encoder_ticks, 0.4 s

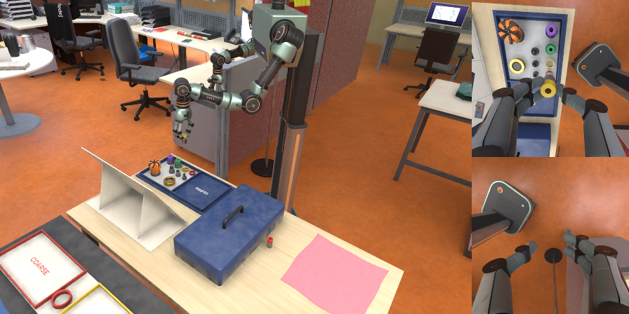R joints -31 46 122 39 -83 74, 273 -367 129, 0 0 -100, 63 -78 0, 40, tips 0 -29 146, 12 28 147, -12 28 147. L joints 26 4 85 4 -111 39, 542 264 206, 0 0 -100, -77 -64 0, 14, tips 0 15 145, 12 -17 147, -12 -15 146. Torso joints 932. Base. Camera 636 1603 966, -21 -81 -55, -97 22 4
1691,2576,3440,2488,1105,2893,40,0,-29,146,12,28,147,-12,28,147,2338,2096,3019,2093,788,2497,14,0,15,145,12,-17,147,-12,-15,146,932,0,0,2048

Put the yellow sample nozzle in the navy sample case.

1690,2576,3440,2488,1106,2894,40,0,-29,145,12,28,146,-12,28,147,2321,2091,2969,2087,856,2494,0,0,4,140,12,-6,143,-12,-7,143,932,0,0,2048
